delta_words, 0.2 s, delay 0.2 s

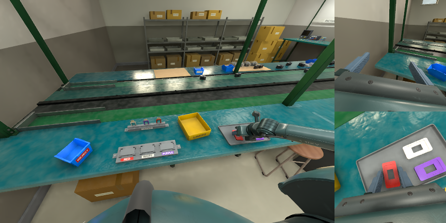R 411 512 411, 4 84 54, 100 1 -9, 42. L -673 293 -68, -51 9 86, 85 19 49, 110. Base. Head -10 40. Camera 533, 0 64 77, 100 0 0

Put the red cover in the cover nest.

R left 1 up 3 close 8 B500500500
